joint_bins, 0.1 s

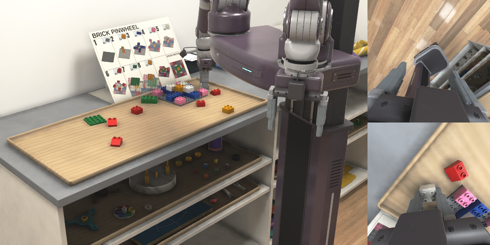R joints 108 66 36 46 0 31 90, -85 -633 32, 0 -1 -100, 31 95 -1, 30. L joints 49 2 23 143 1 11 -5, 186 336 281, 1 1 -100, 71 -71 0, 94. Torso joints 830. Base. Camera 837 1161 742, -38 -83 -40, -91 42 -1

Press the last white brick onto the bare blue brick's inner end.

124 110 135 141 128 125 121 0 128 128 128 128 128 128 128 255 128 128 128 128
